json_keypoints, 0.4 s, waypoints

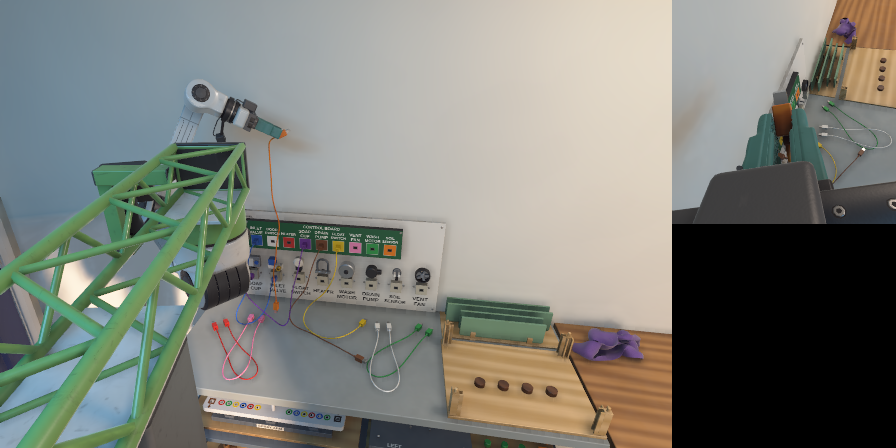R 801 -89 680, 19 -86 -47, -98 -21 0, 15. Base. Camera -387 -212 930, 91 -4 -42, -4 -100 0
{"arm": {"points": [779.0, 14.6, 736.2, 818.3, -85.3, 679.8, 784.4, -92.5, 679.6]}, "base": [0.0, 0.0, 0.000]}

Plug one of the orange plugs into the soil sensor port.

{"arm": {"points": [777.9, 13.8, 773.0, 810.2, -87.6, 716.6, 790.6, -91.8, 716.5]}, "base": [0.1, 0.0, 0.000]}
